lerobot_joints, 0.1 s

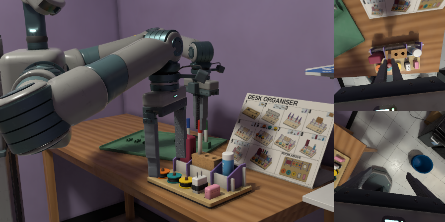R joints 88 93 -67 132 -76 105 -100, 349 -481 971, 0 0 -100, -63 -78 0, 128. L joints 103 14 -99 95 103 -86 106, 573 -4 926, -2 5 -100, 45 -89 -5, 15. Torso joints 610. Base. Camera 158 -1353 1269, 21 96 -20, 97 -22 -4
{"right_j1.pos": 87.8, "right_j2.pos": 92.6, "right_j3.pos": -67.2, "right_j4.pos": 132.2, "right_j5.pos": -76.1, "right_j6.pos": 104.8, "right_j7.pos": -99.7, "right_grip.pos": 100, "left_j1.pos": 103.4, "left_j2.pos": 13.8, "left_j3.pos": -98.8, "left_j4.pos": 95.2, "left_j5.pos": 103.1, "left_j6.pos": -86.3, "left_j7.pos": 106.5, "left_grip.pos": 12, "t1.pos": 609.7, "forward.pos": 0.0, "left.pos": 0.0, "turn_left.pos": 0.0}

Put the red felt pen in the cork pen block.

{"right_j1.pos": 87.8, "right_j2.pos": 92.6, "right_j3.pos": -67.2, "right_j4.pos": 132.2, "right_j5.pos": -76.1, "right_j6.pos": 104.8, "right_j7.pos": -99.7, "right_grip.pos": 100, "left_j1.pos": 102.8, "left_j2.pos": 16.0, "left_j3.pos": -98.5, "left_j4.pos": 98.1, "left_j5.pos": 101.5, "left_j6.pos": -84.1, "left_j7.pos": 107.4, "left_grip.pos": 6, "t1.pos": 609.7, "forward.pos": 0.0, "left.pos": 0.1, "turn_left.pos": 0.0}
